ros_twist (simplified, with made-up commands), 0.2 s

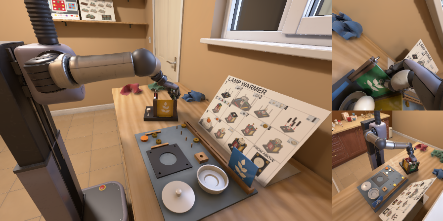R 574 22 115, 16 -4 -99, 91 -37 16, 2, tips 12 32 104, 19 46 106, 5 47 105, -8 36 47. Base. Camera 232 -715 458, 33 82 -47, 93 -36 2

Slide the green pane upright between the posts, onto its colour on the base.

twist: {linear: {x: 0.005, y: -0.002, z: 0.081}, angular: {x: 0.00, y: 0.00, z: 0.00}}
gripper: {position: 0.015}
thumb: {thumb_x: -0.001, thumb_y: -0.033, thumb_z: 0.004}
index: {index_x: 0.003, index_y: 0.042, index_z: 0.004}
middle: {middle_x: 0.002, middle_y: 0.033, middle_z: 0.004}
ring: {ring_x: 0.000, ring_y: -0.005, ring_z: 0.010}
cmd_vel: {linear: {x: 0.000, y: 0.000}, angular: {z: 0.00}}
